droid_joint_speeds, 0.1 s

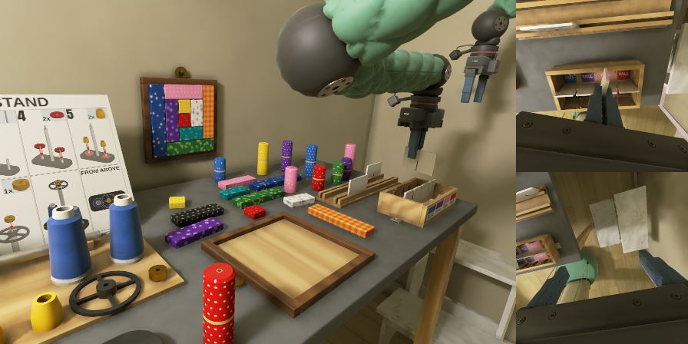R joints -40 126 2 127 89 -40 51, 545 -456 288, 0 0 -100, 0 -100 0, 110. L joints 55 15 -87 105 55 -92 72, 565 -153 143, 0 0 -100, -28 -96 0, 3. Torso joints 912. Base. Camera 232 692 317, 72 -63 -29, -65 -76 5

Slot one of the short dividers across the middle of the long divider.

[0.01, 0.00, 0.00, 0.00, 0.01, 0.00, -0.01, 0.00, -0.16, 0.05, 0.10, 0.12, -0.12, -0.12, 0.70, 1.00, -0.003, 0.000, 0.000, 0.00]
